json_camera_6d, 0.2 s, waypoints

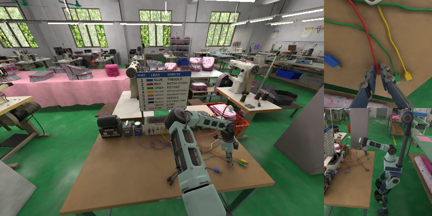R 456 358 726, 27 91 32, 63 -42 65, 13. Base. Head -6 32. Camera 723, 0 -85 -53
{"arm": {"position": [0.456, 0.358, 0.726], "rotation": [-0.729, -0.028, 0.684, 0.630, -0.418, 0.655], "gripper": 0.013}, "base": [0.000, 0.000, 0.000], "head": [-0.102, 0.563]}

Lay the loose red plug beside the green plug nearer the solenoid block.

{"arm": {"position": [0.442, 0.315, 0.718], "rotation": [-0.787, 0.014, 0.616, 0.545, -0.451, 0.707], "gripper": 0.000}, "base": [0.000, 0.000, 0.000], "head": [-0.101, 0.561]}
